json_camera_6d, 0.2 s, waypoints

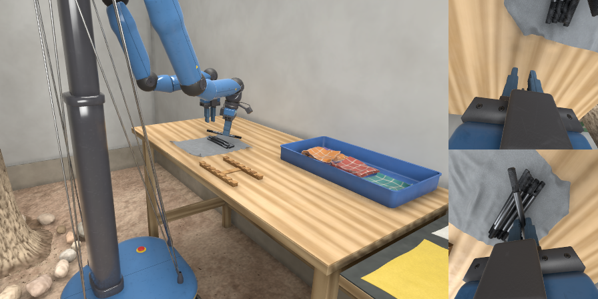R 10 -80 1557, -18 93 33, 19 -29 94, 11. L -74 -155 1702, -2 94 33, -84 16 -52, 23. Base. Camera 478, 1 -95 -32
{"right": {"position": [0.010, -0.080, 1.557], "rotation": [-0.965, -0.232, 0.121, 0.189, -0.295, 0.937], "gripper": 0.011}, "left": {"position": [-0.074, -0.155, 1.702], "rotation": [0.541, 0.285, -0.792, -0.841, 0.163, -0.516], "gripper": 0.023}, "base": [0.000, 0.000, 0.000]}

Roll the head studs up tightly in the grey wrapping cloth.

{"right": {"position": [0.008, -0.078, 1.554], "rotation": [-0.937, -0.242, 0.253, 0.316, -0.269, 0.910], "gripper": 0.000}, "left": {"position": [-0.074, -0.155, 1.702], "rotation": [0.541, 0.286, -0.791, -0.841, 0.164, -0.515], "gripper": 0.023}, "base": [0.000, 0.000, 0.000]}
